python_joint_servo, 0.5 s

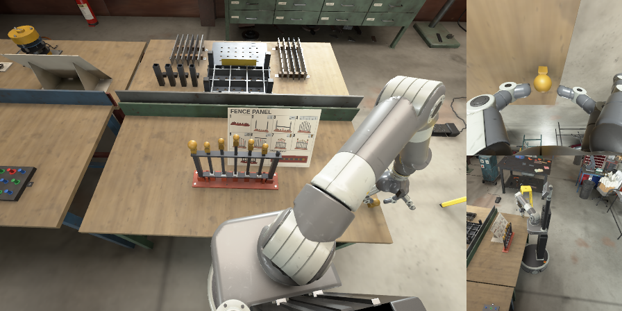R joints 51 64 -24 88 1 45 17, 209 -540 56, -27 3 -96, -21 -98 3, 46, tips 0 -36 157, 30 125 157, 0 33 160, -30 124 157. Torso joints 862. Base. Head -10 58. Camera 8 144 957, 52 -9 -85, -17 -98 0
arm.servo_j([0.886, 1.120, -0.415, 1.544, 0.025, 0.791, 0.289])
arm.gripper.move(0.046)
arm.move_thumb(0.000, -0.036, 0.157)
arm.move_index(0.030, 0.125, 0.157)
arm.move_middle(0.000, 0.033, 0.160)
arm.move_ring(-0.030, 0.124, 0.157)
torso.move(0.862)
base.move(0.000, 0.000, 0.000)
head.move(-0.176, 1.014)

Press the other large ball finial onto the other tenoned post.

arm.servo_j([0.906, 1.195, -0.391, 1.509, 0.062, 0.726, 0.308])
arm.move_thumb(0.000, -0.036, 0.158)
arm.move_index(0.030, 0.124, 0.157)
arm.move_middle(0.000, 0.034, 0.160)
arm.move_ring(-0.030, 0.125, 0.156)
